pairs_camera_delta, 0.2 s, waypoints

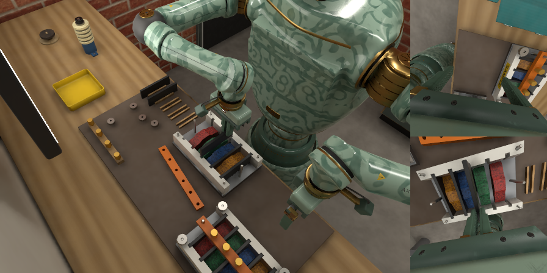R 64 -19 842, -1 57 82, -64 -63 43, 7. L 223 162 670, -1 57 82, -77 52 -37, 110. Base. Camera 1597, 1 -57 -82

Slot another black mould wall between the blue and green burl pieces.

R: position x=+0 y=+5 z=+6 rotation rx=-0.1 ry=-0.1 rz=+0.1 grip=-7 | L: position x=+0 y=+0 z=+0 | base forward=+0 left=+0 turn_left=+0.0
